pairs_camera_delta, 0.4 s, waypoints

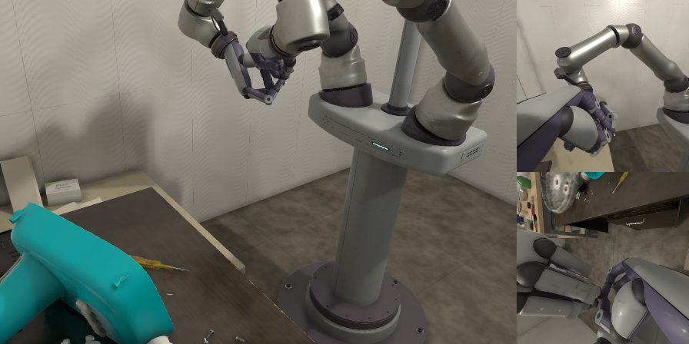R 64 -190 1040, 99 14 -6, -14 99 -3, 0, tips 17 42 113, 24 57 114, 6 32 79, -11 28 71. L 47 -208 1009, 21 46 86, 68 57 -47, 1, tips 16 -41 136, 23 -60 137, 5 -58 138, -11 -28 73. Camera 1340, 5 -87 -49

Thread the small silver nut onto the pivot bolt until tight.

R: position x=+0 y=+0 z=+0 thumb thumb_x=+1 thumb_y=+3 thumb_z=-3 index index_x=+0 index_y=-3 index_z=-1 middle middle_x=+0 middle_y=+0 middle_z=+0 ring ring_x=+0 ring_y=+0 ring_z=+0 | L: position x=+0 y=-1 z=+0 rotation rx=-1.5 ry=-3.4 rz=-6.6 grip=+6 thumb thumb_x=+0 thumb_y=+3 thumb_z=+0 index index_x=+0 index_y=-4 index_z=+0 middle middle_x=+0 middle_y=-4 middle_z=+0 ring ring_x=+0 ring_y=+0 ring_z=+0
